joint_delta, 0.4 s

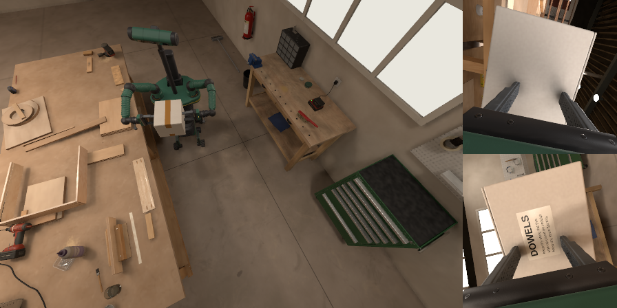R joints 39 44 27 78 66 95 -27, 559 -133 219, 5 100 -1, 0 -1 -100, 80. L joints 55 54 57 80 48 81 -19, 558 126 220, 5 -100 1, 1 1 100, 80. Torso joints 533. Base. Camera 1635 358 1493, -44 10 -89, 15 99 4

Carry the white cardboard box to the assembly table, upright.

R495487510524514488493501 L498484509524508480494501 B491496485
